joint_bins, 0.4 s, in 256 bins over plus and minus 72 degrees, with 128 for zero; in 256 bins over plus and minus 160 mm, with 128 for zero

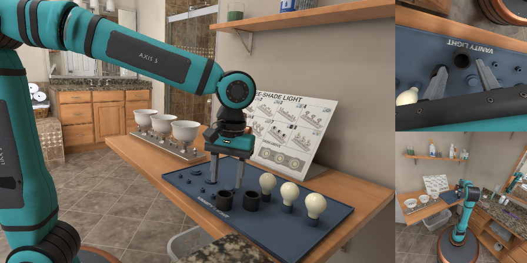R joints 15 -10 118 0 73 -65, 522 -125 887, 0 0 -100, -77 64 0, 53. Base. Camera 299 -630 1156, 26 93 -26, 96 -26 5

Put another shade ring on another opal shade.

128 129 133 128 122 128 123 128 128 128
